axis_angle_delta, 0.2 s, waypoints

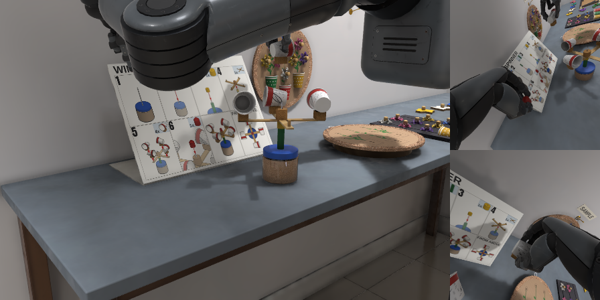R 550 -60 297, 0 -1 -100, 99 -17 0, 35, tips 17 21 124, 26 72 125, 6 73 125, -13 41 60. L 473 386 284, -11 -14 -98, -76 65 0, 12, tips 17 -32 123, 25 -61 125, 6 -60 124, -13 -41 60. Base. Camera -356 727 360, 80 -54 -28, -56 -83 -1

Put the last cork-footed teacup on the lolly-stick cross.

right position: 0.0 0.0 0.0; gripper: 2.1; thumb: 0.0 0.5 -0.1; index: 0.0 -0.1 0.0; middle: 0.0 -0.3 -0.1; ring: 0.0 -0.1 0.0
left position: 0.0 0.0 0.0; gripper: 0.0; thumb: 0.1 -0.4 -0.1; index: 0.0 0.3 -0.1; middle: 0.0 0.1 -0.1; ring: 0.0 0.0 0.0
base: -1.8 0.0 0.0
